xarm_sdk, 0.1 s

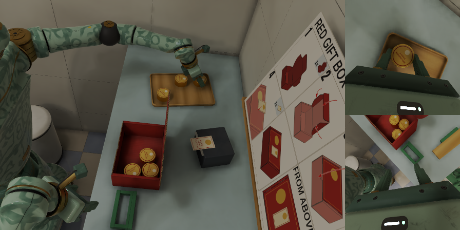R 476 -239 199, 25 44 -86, 87 -50 0, 61. L 781 428 28, 45 18 -87, 37 -93 0, 56. Base. Camera 660 -527 919, 2 63 -77, 99 9 9
right.set_servo_cartesian([475.8, -239.1, 198.8, -179.7, -30.3, 60.0])
right.set_gripper_position(468)
left.set_servo_cartesian([781.0, 428.1, 27.8, -179.9, -29.0, 21.8])
left.set_gripper_position(431)
base.move(0.0, 0.0, 0.0)

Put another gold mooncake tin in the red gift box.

right.set_servo_cartesian([475.6, -239.1, 198.9, -179.8, -30.4, 60.1])
left.set_servo_cartesian([780.2, 427.7, 34.9, -179.9, -29.0, 21.7])
left.set_gripper_position(384)
